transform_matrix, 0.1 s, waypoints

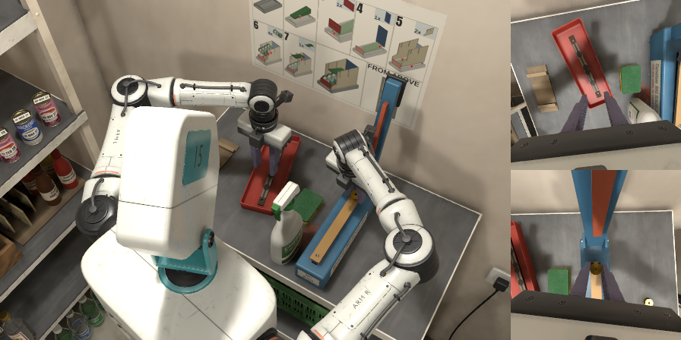R 582 -22 105, 25 0 -97, -2 -100 0, 26. L 485 202 130, 0 0 -100, 16 -99 0, 40. Camera -146 -395 1253, 43 43 -79, 67 -74 -4
right matrix: 0.968 -0.020 0.252 0.582 -0.020 -1.000 -0.003 -0.022 0.252 -0.002 -0.968 0.105; gripper: 0.026
left matrix: 0.988 0.157 -0.004 0.485 0.157 -0.988 -0.002 0.202 -0.005 0.002 -1.000 0.130; gripper: 0.040

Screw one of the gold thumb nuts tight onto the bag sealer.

right matrix: 0.925 -0.295 0.241 0.583 -0.286 -0.956 -0.072 -0.021 0.252 -0.002 -0.968 0.105; gripper: 0.036
left matrix: 0.988 0.156 -0.002 0.485 0.156 -0.988 -0.002 0.202 -0.003 0.002 -1.000 0.129
